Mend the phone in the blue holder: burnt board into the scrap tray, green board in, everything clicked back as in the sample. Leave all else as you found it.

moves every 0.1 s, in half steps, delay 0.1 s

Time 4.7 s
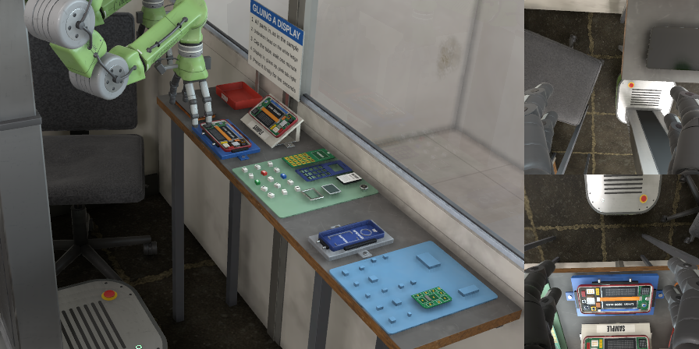C529 R474711701499600500451500587119t518433647i518567647m482567647r482433647e431663641 L436708786500600500552500415126t518574647i518426647m482426647r482574647e386665732

R581484492t500507500i500489500m500489500r500511500 L477486519500488500500e503498503
R587478489t500505500i500489500m500489500r500511500 L482492514500490500500e503506503
R587470491t500505500i500489500m500489500r500511500 L488496507e501504502
R584466493t500506500i500489500m500489500r500511500 Le501496502
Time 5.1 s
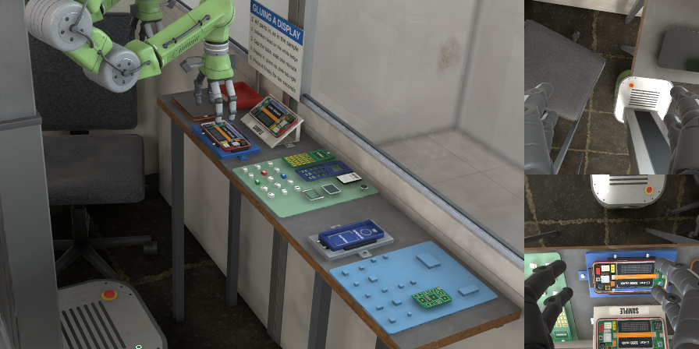C529 R490708699499600500451500587097t518442647i518555647m482555647r482445647e436661647 L432705790500600500558500419126t518574647i518426647m482426647r482574647e387665732

R575466490t500507500i500489500m500489500r500511500 L498500500
R562468491t500508500i500489500m500489500r500511500
R547470493t500509500i500489500m500489500r500511500
R532476496500500498500t500509500i500488500m500488500r500512500
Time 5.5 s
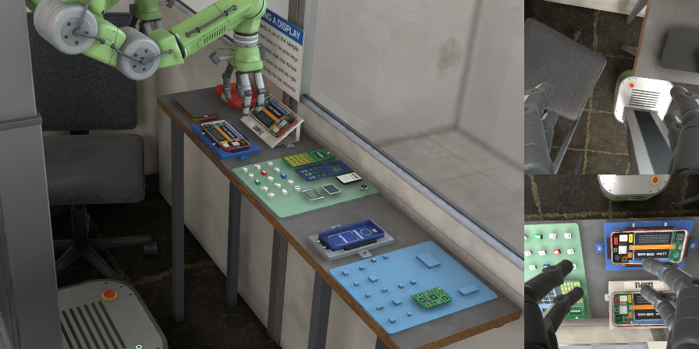C529 R506701698499600500451500587075t518450647i518542647m482542647r482458647e446656654 L432705791500600500559500419126t518574647i518426647m482426647r482574647e387665732

R517488496t500509500i500488500m500488500r500512500
Rt500510500i500487500m500487500r500513500
R498498500t500512499i500487499m500487499r500513499
Rt500512499i500494499m500494499r500506499
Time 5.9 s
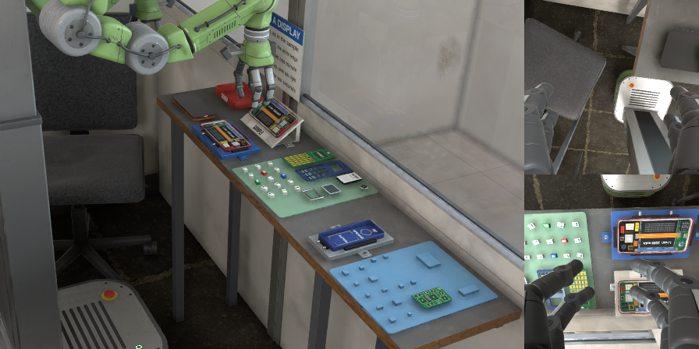C529 R511698697500600500451500587050t518462647i518527647m482527647r482473647e449654656 L432705790500600500559500419126t518574647i518426647m482426647r482574647e386665732

Rt500512500i500495500m500495500r500505500
Rt500512500i500497500m500497500r500503500
Rt500502500i500494499m500494499r500506499
Rt500508497i500483494m500483494r500517494
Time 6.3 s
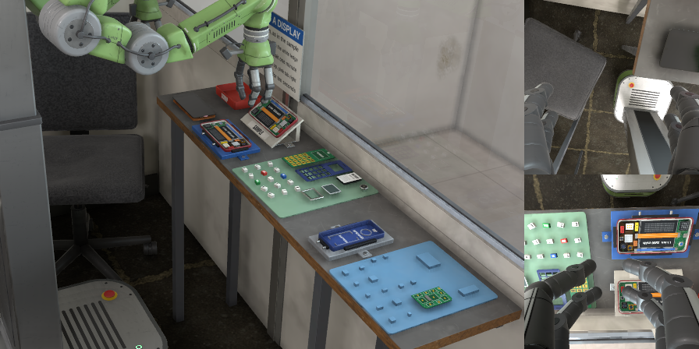C529 R511698698500600500451500587026t518478647i518519647m482519647r482481647e449654656 L432705790500600500559500419126t518574647i518426647m482426647r482574647e387665732

Rt500502499i500498499m500498499r500502499
Rt500510498i500491497m500491497r500509497
Rt500500502i500509503m500509503r500491503
hold
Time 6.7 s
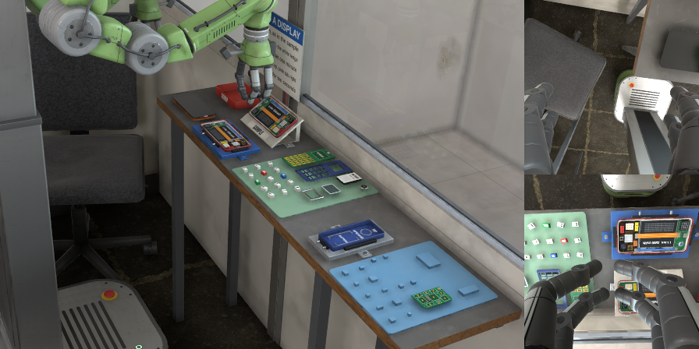C529 R511698698500600500451500587008t518485645i518509644m482509644r482491644e449654656 L432705790500600500559500419126t518574647i518426647m482426647r482574647e387665732

R496504499e498504500 L498504500e500504500
R496516499e498518500 L498516500e500516500
R499534498t500499500e498532500 L499532498e500530500
R500546498e500540500 L500544498e500540500
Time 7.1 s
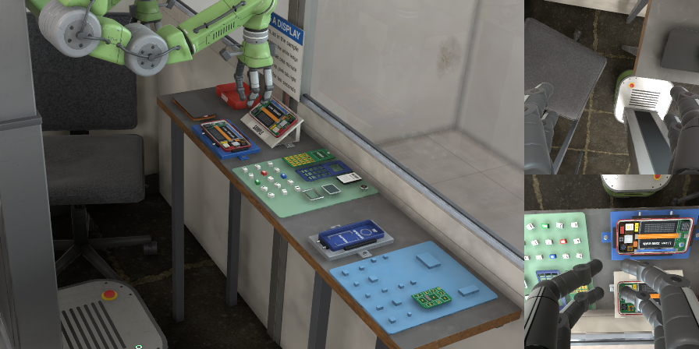C529 R511699698500600500451500587019t518483647i518518646m482518646r482482646e449656656 L432707791500600500559500419126t518574647i518426647m482426647r482574647e386666732

R499544498e500542500 L500544498e500542500
R498540500e500542500 L498540500e500542500
R498532500e500538500 L496532499e500538500
R499516498e501526502 L496518499e501526502
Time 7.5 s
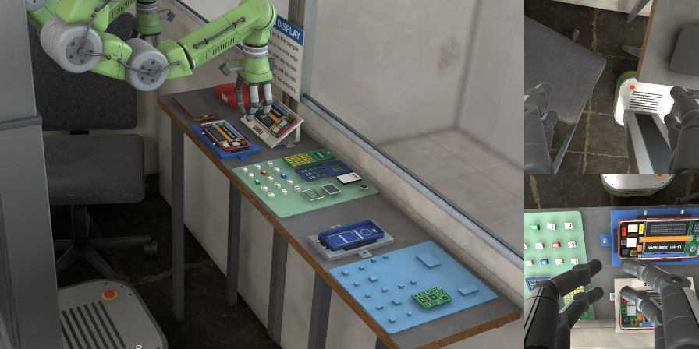C529 R511710698500600500451500587020t518482647i518518646m482518646r482482646e449667655 L432718790500600500559500419126t518574647i518426647m482426647r482574647e386677732

R499502498e500510500
hold
hold
hold
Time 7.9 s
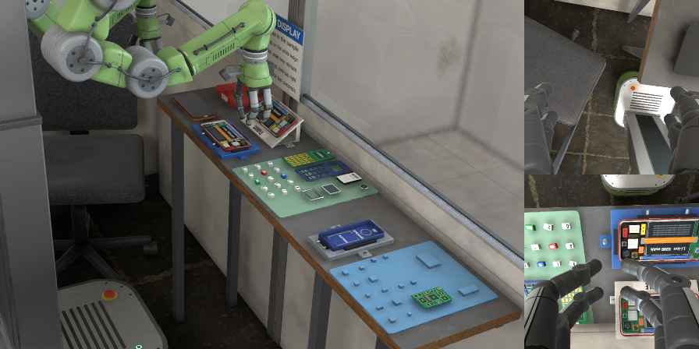C529 R511711697500600500451500587020t518482647i518518646m482518646r482482646e449668656 L432719791500600500559500419126t518574647i518426647m482426647r482574647e386678732

R498500500500516500500t500501500i500499500m500499500r500501500
R498500501500532500500t500505500i500495500m500495500r500505500
R498498501500536500500
R498498500500536500500t500505500i500495500m500495500r500505500
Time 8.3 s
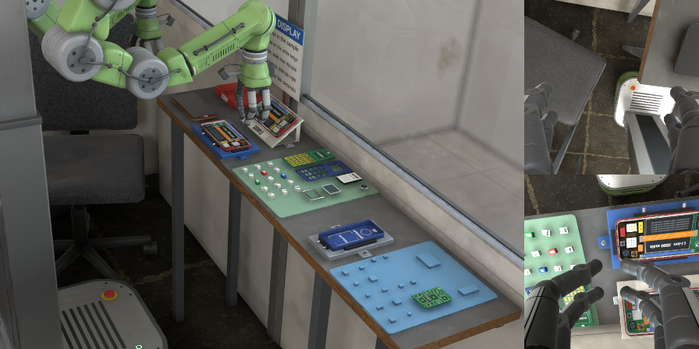C529 R511711698500600500465500594015t518485647i518516646m482516646r482484646e450669656 L432719791500600500559500419126t518574647i518426647m482426647r482574647e387678732

R496500499500538500500t500503499i500497499m500497499r500503499
R498500500500538500500t500510496i500487495m500487495r500513495
R498498501500538500500t500502499i500497499m500497499r500503499
R498498501500536500500t500507497i500489495m500489495r500511495
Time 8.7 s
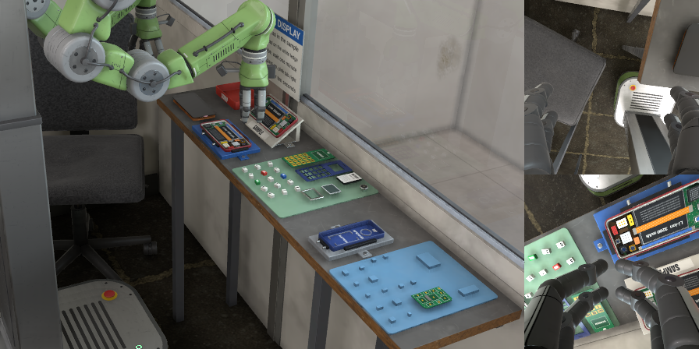C529 R511711698500600500489500599003t518491645i518510645m482510645r482490645e450670656 L432719791500600500559500419126t518574647i518426647m482426647r482574647e387678732

R498498500500536500500t500496502i500504502m500504502r500496502e500502500
R498500500500536500500t500503499i500495498m500495498r500505498e498496500 Le500502500
R498500500500538500500t500497502i500505503m500504503r500496503
R496500501500538500500
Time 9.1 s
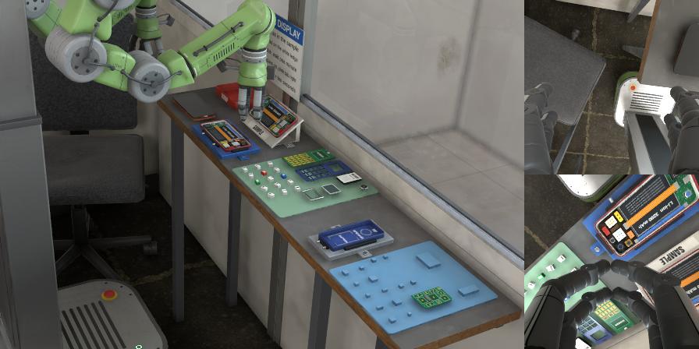C529 R511711698500600500517500599000t518492645i518507644m482507645r482493645e450671656 L432719790500600500559500419126t518574647i518426647m482426647r482574647e386678732

R498502501500536498500m500504502r500496502e498504500 Le500502500
R498504500500536498500
R496506499500538500500t500499500e498502500 Le500502500
R498508501500538500500
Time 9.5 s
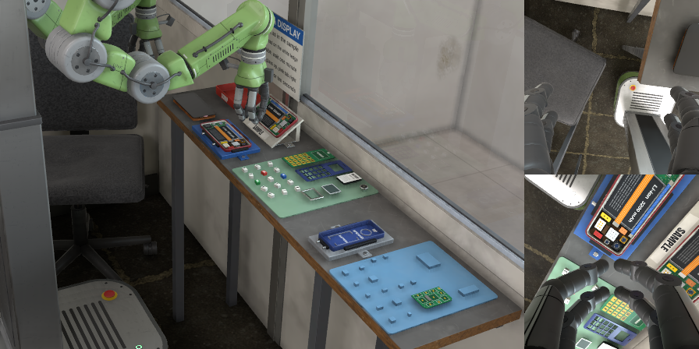C529 R510712699501600500547500588005t518490647i518511647m482511647r482489647e450672656 L432719791500600500559500419126t518574647i518426647m482426647r482574647e387679732

R498514501500536500500
R498516500502536500500
R498520500502536500500
R498528500500538500500
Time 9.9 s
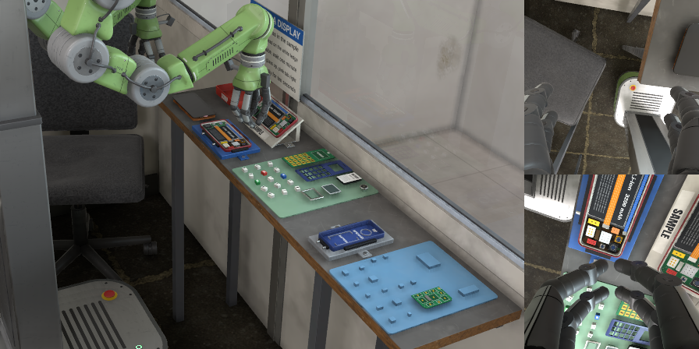C529 R510715699500600500567500574006t518489647i518511647m482511647r482489647e450674656 L432719791500600500559500419126t518574647i518426647m482426647r482574647e387679732

R498538500500536500500
R498548500500532500500
R498548500500524498500
R498542501500514498500
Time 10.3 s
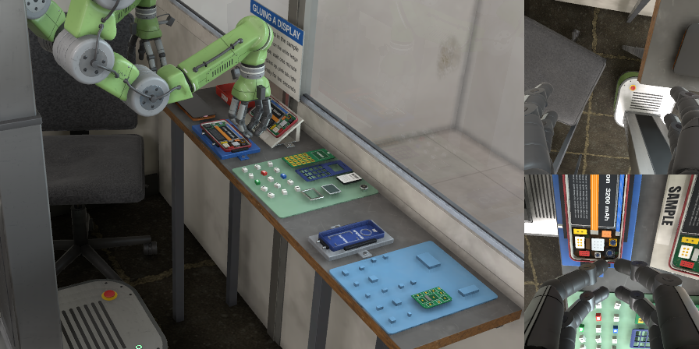C529 R510723699500600500584500554006t518489647i518511647m482511647r482489647e449680656 L432719791500600500559500419126t518574647i518426647m482426647r482574647e387679732

R498526500
hold
hold
hold
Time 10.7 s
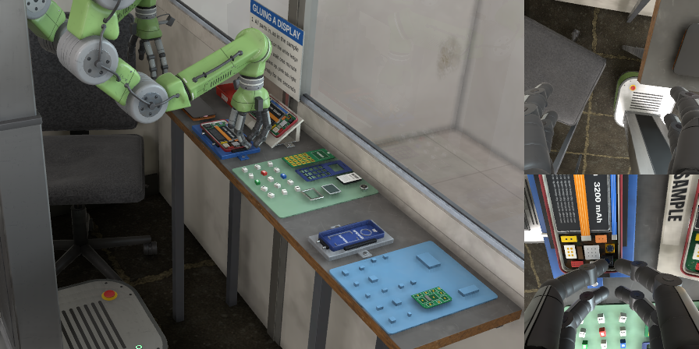C529 R510729700500600500588500548006t518489647i518511647m482511647r482489647e449683656 L432719791500600500559500419126t518574647i518426647m482426647r482574647e387679732

hold
R497502497
R493506494
R493508494
R497508497
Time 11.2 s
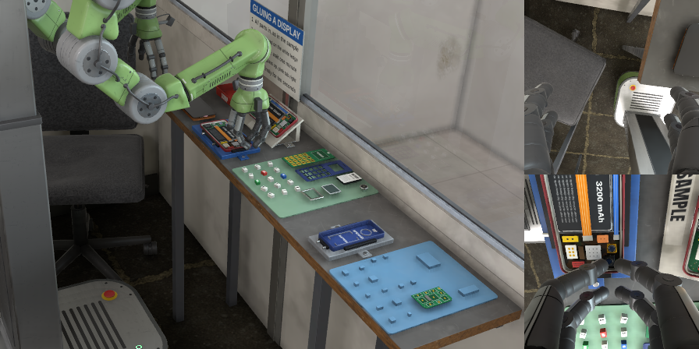C529 R509730699500600500587500549006t518489647i518511647m482511647r482489647e448684655 L432719791500600500559500419126t518574647i518426647m482426647r482574647e387679732

R499508498
R498498500
R500498500
hold
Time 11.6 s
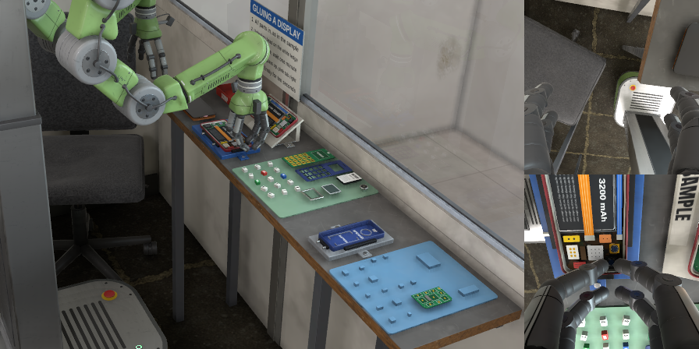C529 R509730699500600500587500549006t518489646i518511647m482511647r482489647e448684655 L432719790500600500559500419126t518574647i518426647m482426647r482574647e387679732

hold
hold
hold
R499502498t500501500i500499500m500498500r500502500
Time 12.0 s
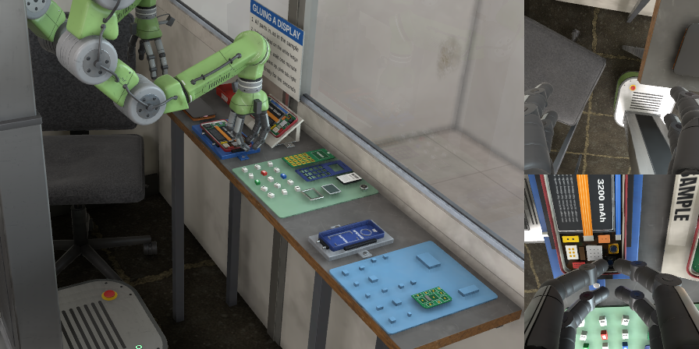C529 R509731699500600500587500549005t518489646i518510646m482511647r482489647e448684655 L432719791500600500559500419126t518574647i518426647m482426647r482574647e387679732

R499504498t500505500i500495500m500495500r500505500
Rm500495500r500505500
R499504498t500505500i500495500m500495500r500505500
R499504498500500502500t500501499i500497499m500498499r500502499
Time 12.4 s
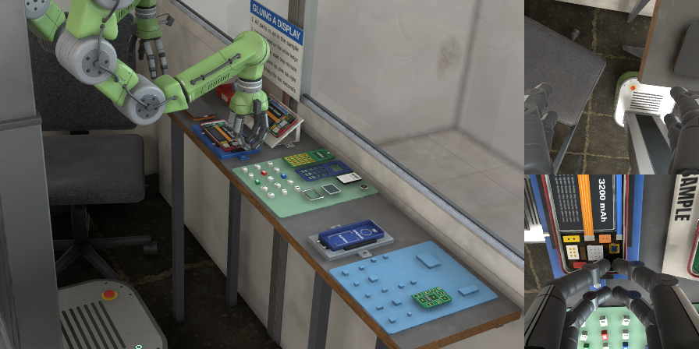C529 R509731699501600500587499549000t519493647i518508647m482507647r482493647e448684655 L431719791500600500559500419126t518574647i518426647m482426647r482574647e387679732

Rt500508496i500486493m500486493r500514493
Rt500519489i500471482m500471482r500529482
R497502497500500500500t500528481i500459469m500460469r500540469
hold
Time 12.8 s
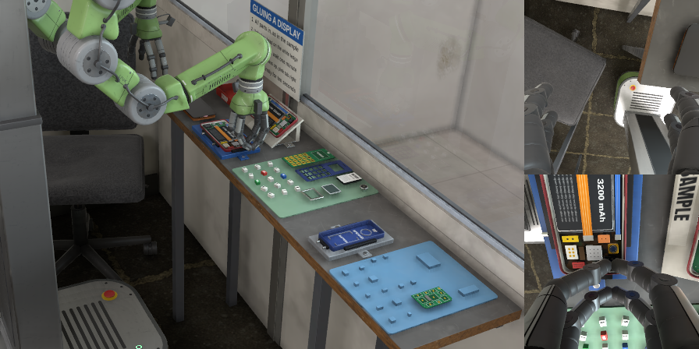C529 R509731699500600500587500549000t519493646i518507647m482505646r482495646e448684655 L432719791500600500559500419126t518574647i518426647m482426647r482574647e387679732

R497498497m500462470r500538470
R497492497
R499482498m500462471
R499478498
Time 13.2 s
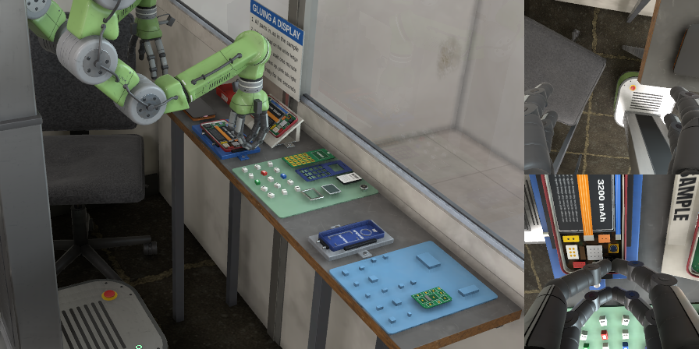C529 R509729699500600500587500549000t519494646i518508647m482505645r482495645e448684655 L432719791500600500559500419126t518574647i518426647m482426647r482574647e387679732

R499486498
hold
hold
R496492516t500525484i500461471m500464474r500536474
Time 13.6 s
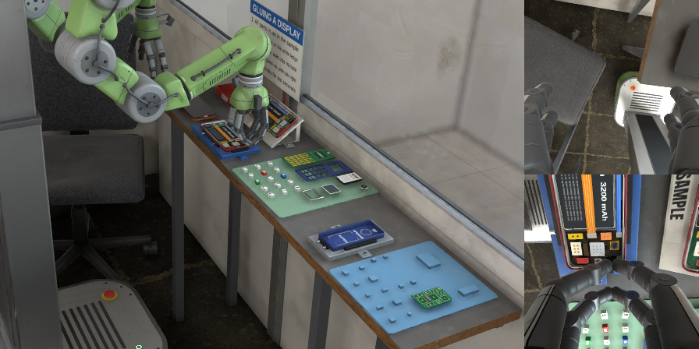C529 R509727699500600500587500549000t519494645i518508647m482505646r482495645e448683655 L432719790500600500559500419126t518574647i518426647m482426647r482574647e387679732

R490484532t500522486i500464475m500468478r500532478
R485486552t500520488i500467478m500471481r500529481
R480496569t500518490i500470481m500473483r500527483
R476500585t500517491i500471483m500475485r500525485
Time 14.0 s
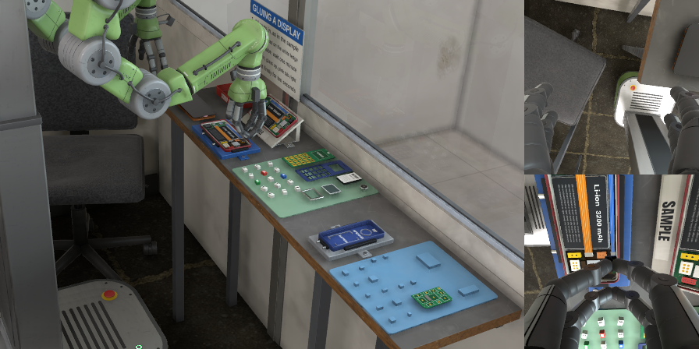C529 R507725707500600500587500549000t519494646i518508647m482505646r482495646e450682658 L432719790500600500559500419126t518574647i518426647m482426647r482574647e387679732

R474498593t500516492i500473484m500476486r500524486
R473498596m500477487r500523487
R473498598t500515492i500475485m500478487r500522487
R473498598
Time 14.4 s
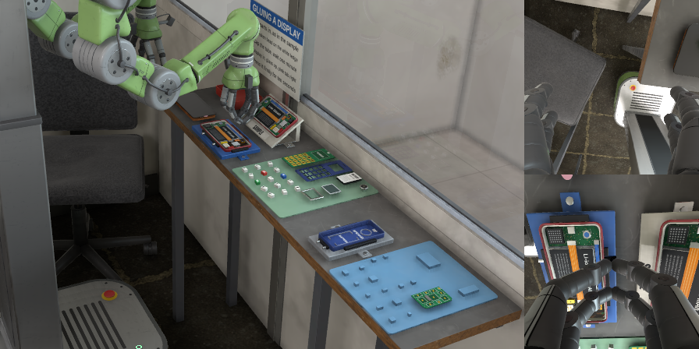C529 R501726730500600499587501549000t519493646i518507647m482505646r482495646e455681672 L432719791500600500559500419126t518574647i518426647m482426647r482574647e387679732

R474500594t500515492i500476486
R477512581m500479488r500521488
R482526563
R488534538t500514492
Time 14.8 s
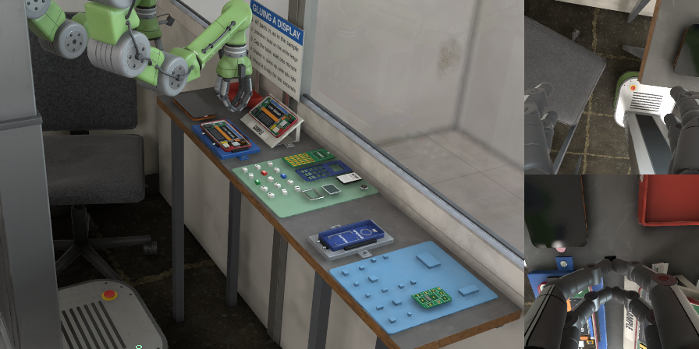C529 R496728747500600499587501549000t519493646i518507647m482505646r482495646e457679682 L432719791500600500559500419126t518574647i518426647m482426647r482574647e387679732

R496534516
R500524502
R500512498t500514493i500477487
Rt500510495i500483491m500485492r500515492
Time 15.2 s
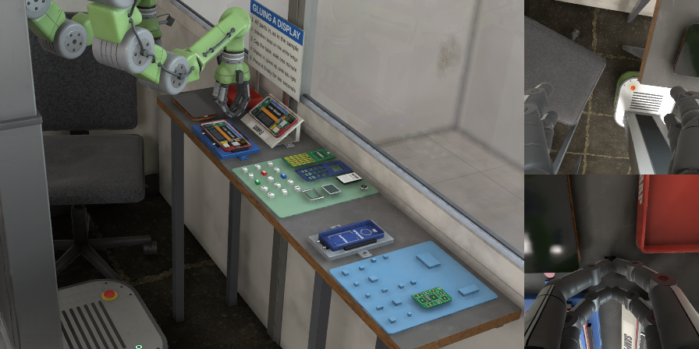C529 R496734751500600500587501549000t519493646i518507647m482505646r482495646e457679685 L432719791500600500559500419126t518574647i518426647m482426647r482574647e387679732

R499498498t500502498i500494496m500497497r500503497
Rt500496500i500503499m500505500r500495500
Rt500496501i500504500m500505501r500495501
Ri500505501
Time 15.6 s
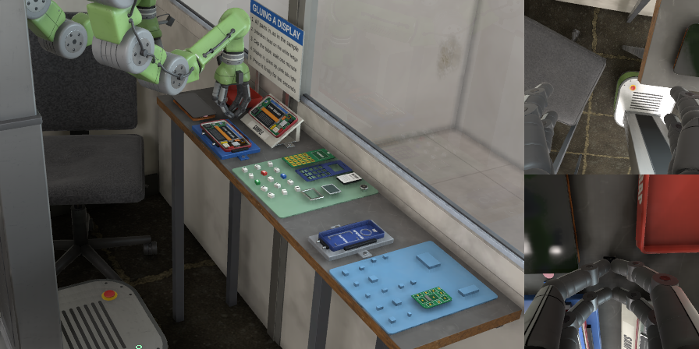C529 R495734751500600500587500549002t519490646i518509646m482509646r482491646e457679685 L432719791500600500559500419126t518574647i518426647m482426647r482574647e387679732

Ri500503501
Ri500501500
hold
hold
R499498496
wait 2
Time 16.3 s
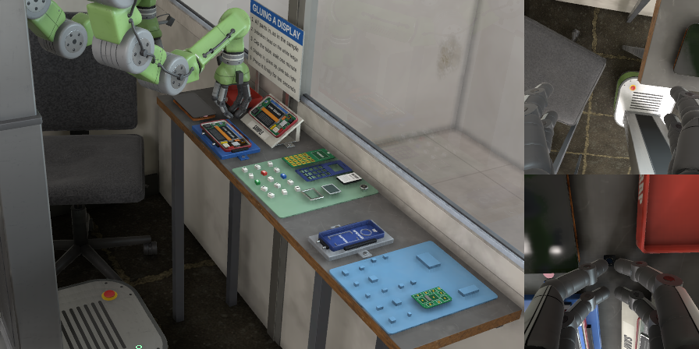C529 R495734751500600500587500549006t519489647i518511646m482510647r482490647e457679684 L432719791500600500559500419126t518574647i518426647m482426647r482574647e387679732

hold
R500478494
R502460486499500498500m500501500r500499500
R503454464495500497500
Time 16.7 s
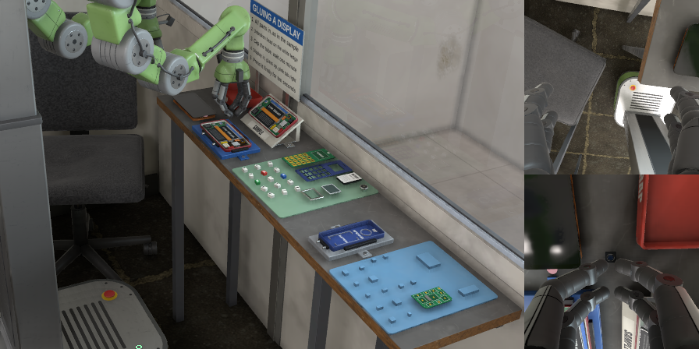C529 R496731750500600500587500549006t519489647i518511646m482510647r482490647e457679684 L432719791500600500559500419126t518574647i518426647m482426647r482574647e387679732

R504458437491500496500
R506474413485500492500
R507490399484500492500
R507498392482500491500
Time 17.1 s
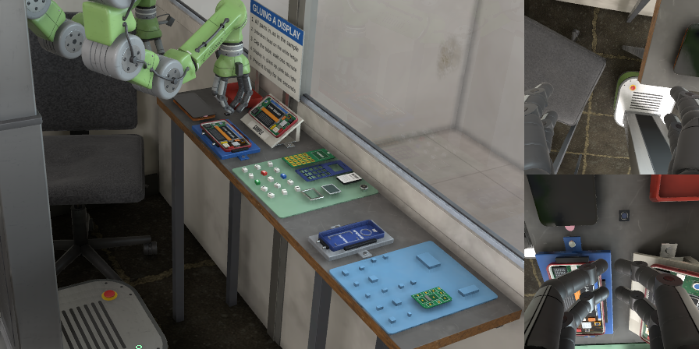C529 R497724735505600493587499549006t519489647i518511646m482511647r482489647e455679678 L431719791500600500559500419126t518574647i518426647m482426647r482574647e387679732

R509500391480500491500
R509500391480502491500
R509500393482502491500
R506502403484500492500
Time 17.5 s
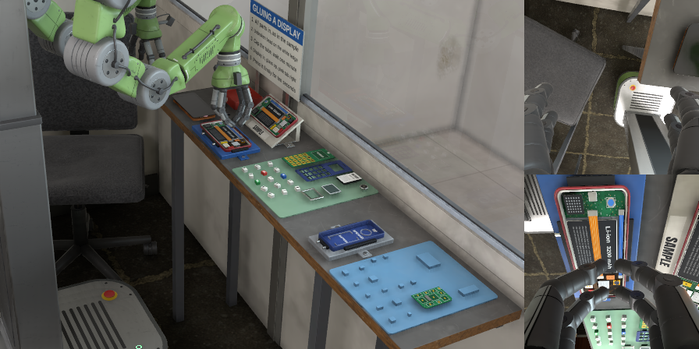C529 R499724709512597479588500548006t519489647i518511646m482511647r482489647e447680662 L432719791500600500559500419126t518574647i518426647m482426647r482574647e387679732

R505504415484500492500
R504508435487500495500e479490468 Le500502500
R503514455491500496500
R502512478
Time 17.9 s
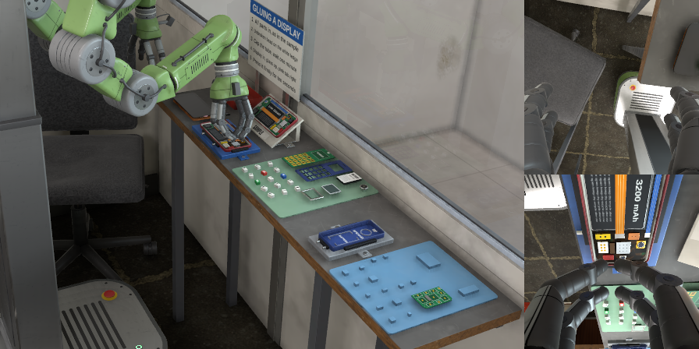C529 R500725695516594471587500549006t519489647i518511646m482511647r482489647e442680655 L432719790500600500559500419126t518574647i518426647m482426647r482574647e387679732

hold
hold
hold
R499506498
R498514500
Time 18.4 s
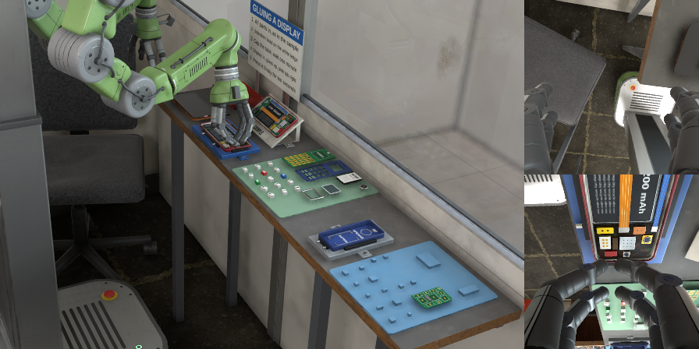C529 R501726694516594470587500549006t519489647i518511646m482511647r482489647e442680654 L432719791500600500559500419126t518574647i518426647m482426647r482574647e387679732

R498514500
R498510500
R499508498
R499506498
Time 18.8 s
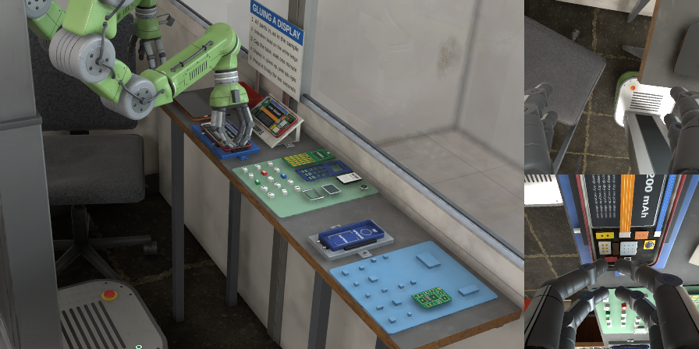C529 R500729694516594470587500549006t519489647i518511646m482511647r482489647e442682654 L432719791500600500559500419126t518574647i518426647m482426647r482574647e387679732

hold
hold
Rt500503500i500498501m500497500r500503500
Rt500505500i500496500m500495500r500505500
Rt500505500i500495500m500495500r500505500
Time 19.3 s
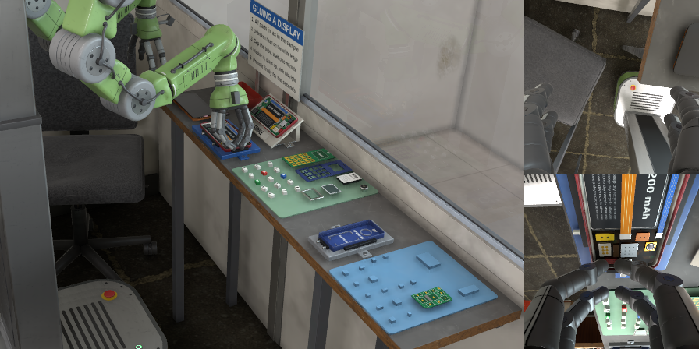C529 R500729694516594470587500549004t518490647i518510647m482510647r482490647e442682654 L432719791500600500559500419126t518574647i518426647m482426647r482574647e387679732

Rt500505500i500494500m500495500r500505500
Rt500507497i500490496m500490496r500510496
Rt500518490i500474485m500475485r500525485
Rt500528482i500461472m500462472r500538472
